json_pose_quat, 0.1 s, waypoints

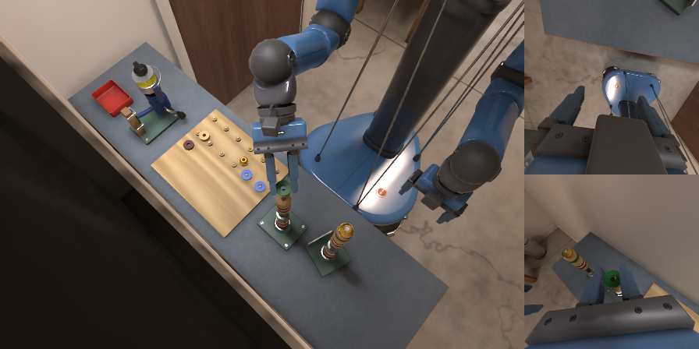R 586 13 304, 48 57 -67, 76 -65 0, 29. L 338 240 125, 0 0 -100, 0 -100 0, 94. Base. Camera 759 162 892, -25 -30 -92, -70 72 -5
{"right": {"position": [0.586, 0.013, 0.304], "rotation": [0.173, -0.829, -0.384, -0.369], "gripper": 0.029}, "left": {"position": [0.338, 0.240, 0.125], "rotation": [0.000, -1.000, 0.000, 0.000], "gripper": 0.094}, "base": [0.000, 0.000, 0.000]}

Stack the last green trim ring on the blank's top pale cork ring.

{"right": {"position": [0.587, 0.016, 0.303], "rotation": [0.173, -0.828, -0.382, -0.371], "gripper": 0.027}, "left": {"position": [0.338, 0.240, 0.126]}, "base": [0.000, -0.001, 0.000]}
